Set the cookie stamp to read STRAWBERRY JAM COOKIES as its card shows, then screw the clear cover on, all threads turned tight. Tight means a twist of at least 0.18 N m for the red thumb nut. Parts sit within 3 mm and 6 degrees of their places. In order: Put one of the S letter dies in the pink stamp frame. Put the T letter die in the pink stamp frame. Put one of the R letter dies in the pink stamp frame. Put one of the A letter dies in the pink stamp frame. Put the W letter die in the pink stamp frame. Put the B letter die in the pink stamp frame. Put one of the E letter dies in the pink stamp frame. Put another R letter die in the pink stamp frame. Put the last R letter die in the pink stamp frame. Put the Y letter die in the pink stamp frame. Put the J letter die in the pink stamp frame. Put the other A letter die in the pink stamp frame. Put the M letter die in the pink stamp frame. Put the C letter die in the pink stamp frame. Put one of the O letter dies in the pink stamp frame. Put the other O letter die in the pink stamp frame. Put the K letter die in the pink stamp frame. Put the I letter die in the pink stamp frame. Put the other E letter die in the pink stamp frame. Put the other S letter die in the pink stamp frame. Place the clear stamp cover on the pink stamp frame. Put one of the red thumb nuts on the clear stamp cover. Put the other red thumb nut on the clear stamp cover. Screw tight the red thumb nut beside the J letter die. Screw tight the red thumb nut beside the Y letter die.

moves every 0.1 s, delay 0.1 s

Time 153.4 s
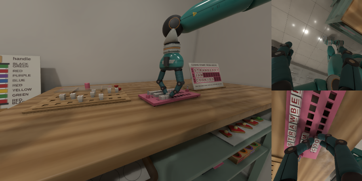C514 R532526334502600496572496430011t500485645i512510646m488515647e598445311 L404472197500600500571501571126t500575645i512426647m488426647e395448131 E454514

hold
hold
Rt500502500m500496499
R500500500t500501500m500499500
Rt500499500i500502500m500502500
Rt500497500i500503500m500503500
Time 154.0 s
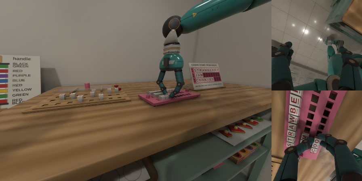C514 R532527334502600496572496430011t500484646i512510646m488515647e598445312 L404472197500600500571501571126t500575645i512426647m488426647e395448131 E454514

Rt500496499i500504500m500503499
Rt500497500
R500500500t500497500
Rm500501500
R500500500t500497500
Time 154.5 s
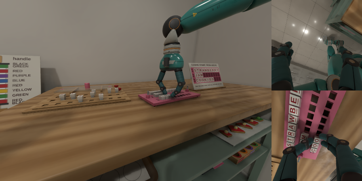C514 R533526334502600496572496430017t500482645i512514646m488519647e598445311 L404472197500600500571501571126t500575645i512426647m488426647e395448131 E454514

R501500499t500497501
R500494499t500497501
R498485499
R486481499t500500501i500502500
R469482499t500501500i500503500
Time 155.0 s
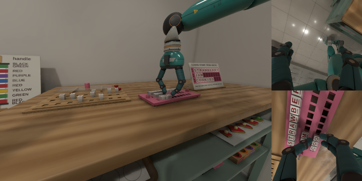C514 R532523333502600496572496430021t500479645i512515646m488519647e598444311 L404472197500600500571501571126t500575645i512426647m488426647e395448131 E454514

R455487499500501500500t500500499i500504501m500501500
R449494499500503501500t500499500i500504501
R446498498501504501500t500499500
R447500498501504500500
R447500498501503501500
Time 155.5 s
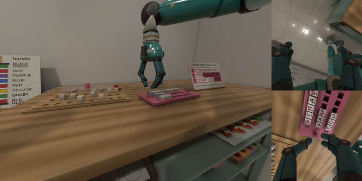C514 R509518333502600497569497428024t500479645i512519647m488520647e582449327 L404472197500600500571501571126t500575645i512426647m488426647e395448131 E454514

R446500499501502501500e449508522
R447500499501502501500
R447500498500503501500
R447500498500503501500
R447499498501502500500
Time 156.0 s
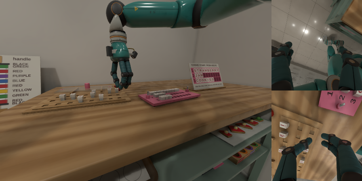C514 R480518333501600498565498424024t500479645i512520647m488520647e554455339 L404472197500600499571501571126t500575645i512426647m488426647e395448131 E454514

R447500498501502501500
R447500498501503501500
R448500499501503501500e450501493
R448500498501502501500
R453500498501502501500
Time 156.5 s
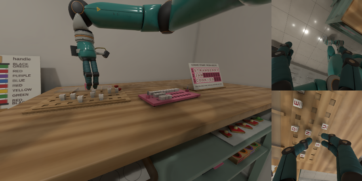C514 R451518332501600499561499421024t500479645i512520647m488520647e525458339 L404472197500600499571501571126t500575645i512426647m488426647e395448131 E454514

R461500499501503501500
R469501500
R474504500501501500500
R479507499
R485510499
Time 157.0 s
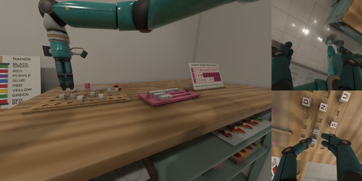C514 R432518332500600499559499419024t500479645i512520647m488520647e505460332 L404472197500600500571501571126t500575645i512426647m488426647e395448131 E454514

R492510500
hold
hold
hold
hold
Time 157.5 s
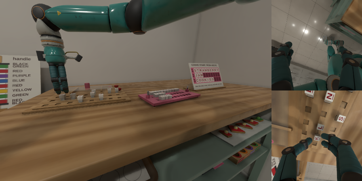C514 R426522332500600500558500419024t500479645i512520647m488520647e501462330 L404472197500600500571501571126t500575645i512426647m488426647e395448131 E454514

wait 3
R500504500
R500508501
R500509501
R500508500t500504500i500496500m500496500
R500506500t500505500i500495500m500495500
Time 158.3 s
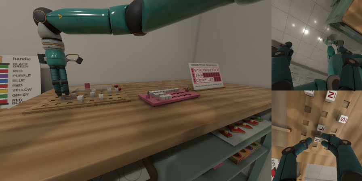C514 R426525332500600500558500419024t500479645i512520647m488520647e501463330 L404472197500600500571501571126t500575645i512426647m488426647e395448131 E454514

R500503500t500505500i500495500m500495500
R500501500t500501500i500499500m500499500
R500499499t500504499i500497499m500497499
R500490500t500505498i500496499m500496499
R504479500t500506498m500495499
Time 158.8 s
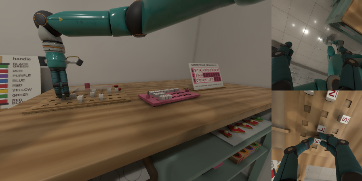C514 R426526332500600500558500419015t500484645i512515647m488516647e501464331 L404472197500600500571501571126t500575645i512426647m488426647e395448131 E454514

R520474501i500497499m500495498
R537476502m500494498
R549486503499498500500
R554495503499496500500
R556500503499496500500
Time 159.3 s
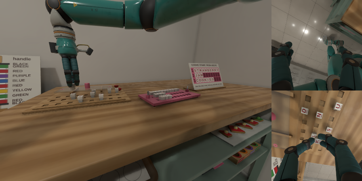C514 R440515333500600500559500419011t500486645i512511645m488516647e515458336 L404472197500600500571500571126t500575645i512426647m488426647e395448131 E454514

R556500503499497499500
R557501503499497499500
R556500502499497499500
R556501503499497499500
R556501503499497499500
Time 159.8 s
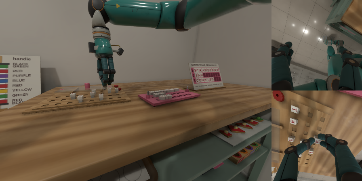C514 R471515334500600499564500423011t500486645i512511645m488516647e546456340 L404472197500600500571500571126t500575645i512426647m488426647e395448131 E454514

R556500503499497499500
R556500503
R556500503500498499500
R556500503500497500500
R555500502499497500500
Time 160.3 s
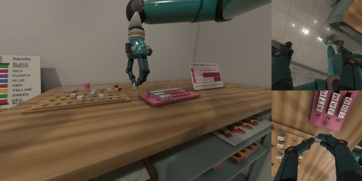C514 R499515335500600499567499426011t500486645i512511645m488516647e576451330 L404472197500600500571500571126t500575645i512426647m488426647e395448131 E454514

R554501502499497499500
R547501503499497499500e535492467
R538501502499497499500
R530503502
R526507501
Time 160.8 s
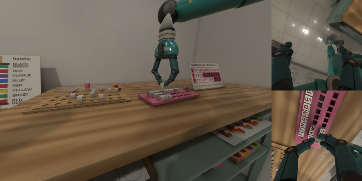C514 R528515336500600497572498431011t500486645i512511645m488516647e597445312 L404472197500600500571500571126t500575645i512426647m488426647e395448131 E454514

R518511501
R510513501
R504509501
hold
hold
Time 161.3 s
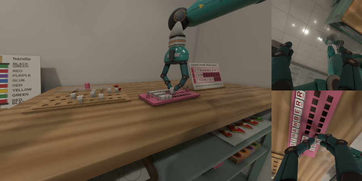C514 R537520336501600497572497431011t500486645i512511645m488516647e601443306 L404472197500600500571500571126t500575645i512426647m488426647e395448131 E454514

hold
hold
hold
Rt500503500m500493498
hold
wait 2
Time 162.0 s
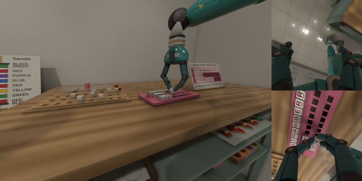C514 R537520336501600497572497431011t500485646i512511645m488515647e601443306 L404472197500600500571501571126t500575645i512426647m488426647e395448131 E454514

Rt500505498i500498500m500493498
R500502500500499500500
R500504500
R499505500
R499505500t500504499i500501500m500494498
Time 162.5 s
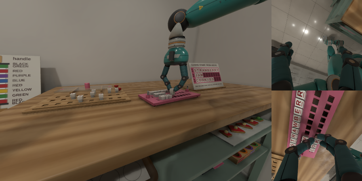C514 R537521336501600497573497431010t500485646i512509645m488515647e601443306 L404472197500600500571501571126t500575645i512426647m488426647e395448131 E454514

R500506500t500503499
R501506500m500495498
R501505500t500503499
R500505500
R499505500m500494498
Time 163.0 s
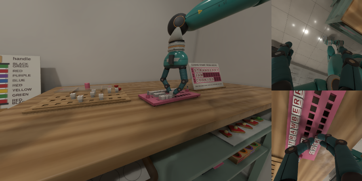C514 R537524336501600497573497431011t500485646i512510645m488515647e601443307 L404472197500600500571501571126t500575645i512426647m488426647e395448131 E454514

R500505500t500504498
R500505499
R500505499
R500503500i500499500m500493498
Rt500505499
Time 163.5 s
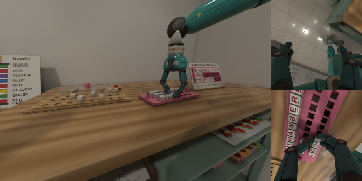C514 R537527336501600497573497431010t500485645i512510645m488515647e600443308 L404472197500600500571501571126t500575645i512426647m488426647e395448131 E454514

hold
hold
Rt500503499m500494498
Rt500501499m500498499
Rt500499500i500501500m500501500
Rt500498500i500503500m500502500
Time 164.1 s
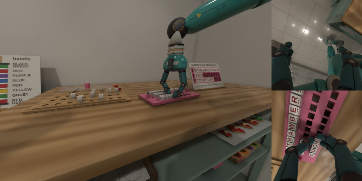C514 R537527336501600497573497431010t500485646i512509645m488516647e600443308 L404472197500600500571501571126t500575645i512426647m488426647e395448131 E454514

Rt500497500i500504500m500503500
Rt500496500i500504500m500503500
Ri500505501m500502500
Ri500504501m500500499
Rm500499500
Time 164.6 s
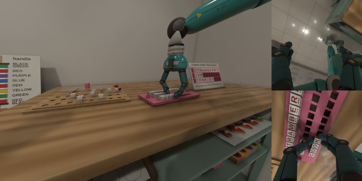C514 R537527336501600497573497431018t500482646i512514645m488519647e600443308 L404472197500600500571501571126t500575645i512426647m488426647e395448131 E454514

hold
R499498500t500498500
R498489501
R494480502t500496500i500502500m500502500
R478479508500501500500t500498500i500503500
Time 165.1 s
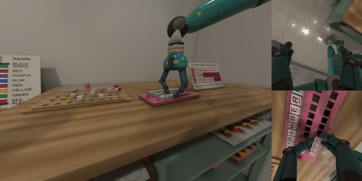C514 R536525336501600497573498431020t500480645i512516646m488519647e600443308 L404472197500600500571501571126t500575645i512426647m488426647e395448131 E454514

R460484514500502500500
R450491518500504500500t500501500
R447497519501506500500i500501500
R447499519501506501500
R447499519501505501500m500500499e454512530
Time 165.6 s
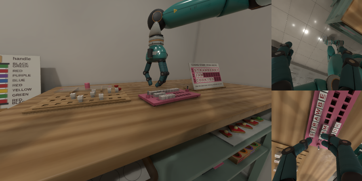C514 R516518344501600498569498427024t500479645i512519646m488520647e586448323 L404472197500600500571501571126t500575645i512426647m488426647e395448131 E454514

R447500519501505500500
R447500519502505500500
R452500517501506501500
R458500515501506501500
R466502512
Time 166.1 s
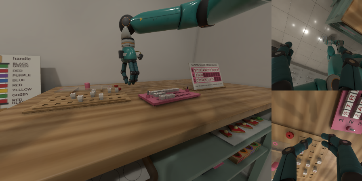C514 R488518354500600499561499421024t500479645i512519646m488520646e560455337 L404471197500600500571501571126t500575645i512426647m488426647e395448131 E454514

R473505509
R482509507
R489511504
R495508502
hold
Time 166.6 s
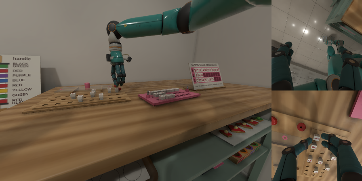C514 R475521359500600500559500419024t500479645i512519646m488520646e547459340 L404471197500600500571501571126t500575645i512426647m488426647e395448131 E454514

hold
hold
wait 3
R500504499500501500500
R500507499
R500509500
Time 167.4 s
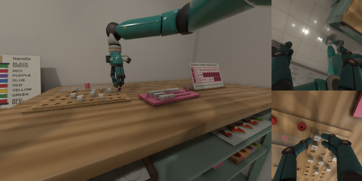C514 R474523359500600500558500419024t500479645i512519646m488520646e546459340 L404471197500600500571501571126t500575645i512426647m488426647e395448131 E454514

R500508500t500504500i500497500m500497500
R500506500t500505500i500496500m500496500
R500503500t500505500
Rt500504500i500496500m500496500
R500499500m500496500
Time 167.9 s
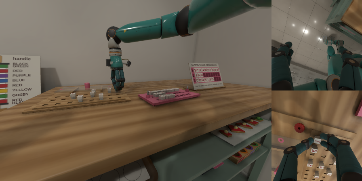C514 R474526359500600500558500418016t500484645i512516646m488517646e546461340 L404471197500600500571501571126t500575645i512426647m488426647e395448131 E454514

R501490500t500502499i500499500m500499500
R504481499t500505498i500498499m500497499
R517476495
R532478490t500505498i500497499m500495498
R543486487500497500500t500504499
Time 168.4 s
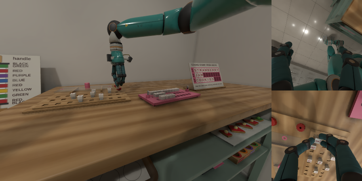C514 R478519358500600500558500418012t500486645i512513646m488517647e550458340 L404471197500600500571500571126t500575645i512426647m488426647e395448131 E454514

R548494485499494500500i500499500m500494498
R550499485499494499500
R550500485499495499500
R551501484499496499500
R551500484499496500500
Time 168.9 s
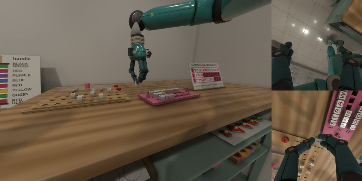C514 R503516350500600500564500423011t500487645i512512645m488517647e575452331 L404471197500600500571500571126t500575645i512426647m488426647e395448131 E454514

R550500485499496500500
R549500485499496499500
R543501487499495499500e532492468
R536501489499495499500
R530503491
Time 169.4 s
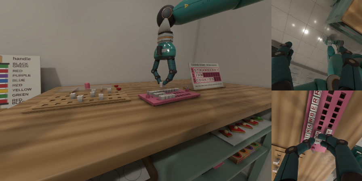C514 R527516342501600499569499428011t500487645i512512645m488517647e596445313 L404471197500600500571500571126t500575645i512426647m488426647e395448131 E454514

R525507492499499499500
R517510495
R510511498
R504507499
hold
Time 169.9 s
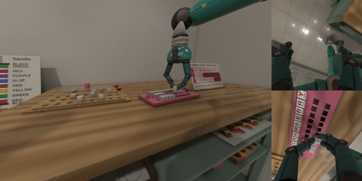C514 R541520338501600498572498431011t500487645i512512645m488517647e603443304 L404472197500600500571500571126t500575645i512426647m488426647e395448131 E454514

R500500500
hold
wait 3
R499501501
R498503501498501500500
R498505501
